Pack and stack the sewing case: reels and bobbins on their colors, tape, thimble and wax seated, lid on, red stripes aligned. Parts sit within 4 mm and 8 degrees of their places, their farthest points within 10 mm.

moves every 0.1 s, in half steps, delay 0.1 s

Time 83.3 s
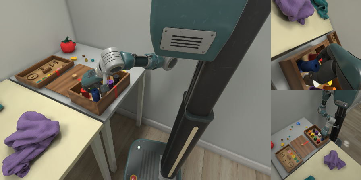C542 R455614371501596528400501502019t516523624i515568625m507545562r490543556l478542551e540589409

Rt500514497
hold
R501500498
hold
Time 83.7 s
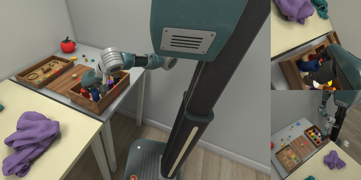C542 R455614371501596528400501502019t516523624i515568625m507545562r490543556l478542551e540589409

R498500499
R496502500
R496506500
R501510498
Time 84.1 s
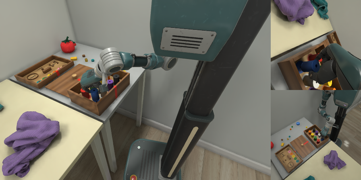C542 R454614372501596528400501502019t516523624i515568625m507545562r490543556l478542551e539589409

R503512499
R503512497
R501510498
R501510498t499514497
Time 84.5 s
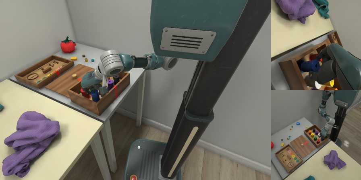C542 R454617372502596528400501502019t516523624i515568625m507545562r490543556l478542551e540589410

R501512498
R501512498
R501510498
R501510498
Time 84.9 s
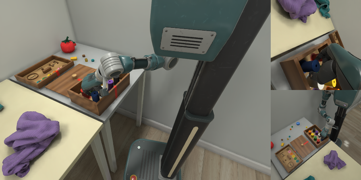C542 R454619372502596528400501502019t514523624i515568625m507545562r490543556l478542551e541588410

R501508498
hold
hold
R501500498t501513497i502487497
R501502498t500506499i501494499
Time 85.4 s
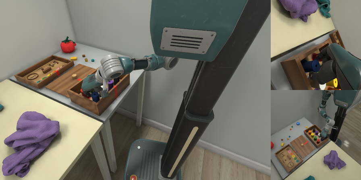C542 R454621372501596528400501502019t514523624i515568625m507545562r490543556l478542551e541588410

Rt500499500i500501500
hold
Rt500498500i500501500
Rt500498500i500502500
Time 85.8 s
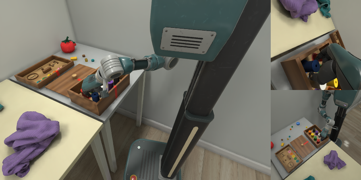C542 R454621372501596528400501502022t514521624i514570625m507545562r490543556l478542551e541588410

Rt500496500i500504500
R501498498i500505500m500499505r500498503l500499501
R501488498t501499500m500498507r500499503l501498506
R501476498m500499508r500498507
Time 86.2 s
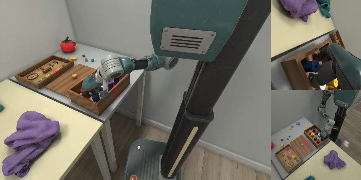C542 R454621372501596528400501502027t514517624i514574626m507544565r490542558l478541552e541588410

R501460498m500500506l500499503
R501450498m500500505r500500504l500500502
R499452497r500500502l500500502
R500462496r500500502
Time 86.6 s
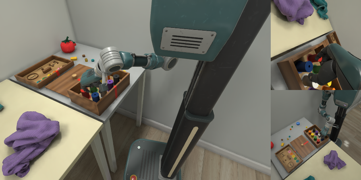C542 R454612372501596528400501502026t515518624i515575626m507543573r490541564l478539557e540589409

R502478496l500500502
Rr500499501
hold
hold
hold
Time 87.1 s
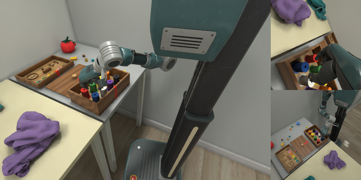C542 R454608372501596528400501502026t515518624i515575626m507543574r490540566l478539560e538589408

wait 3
B500498505
B500491518
R501502498 B500482537
B501473554
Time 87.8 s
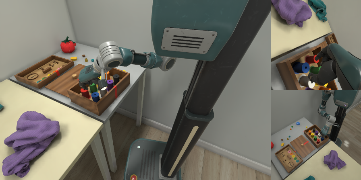C542 R454608370501596528400501499026t515518624i515575626m507543574r490540566l478539560e537589409

B502468563
B502468563
B501472555
B501480540
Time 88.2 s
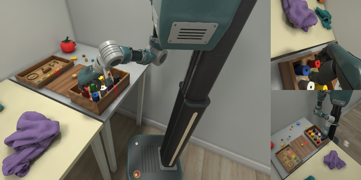C542 R453609369496596527402501482026t515518624i515575626m507543574r490540566l478539560e529589419

B501490521
R502498494500500500500
hold
hold
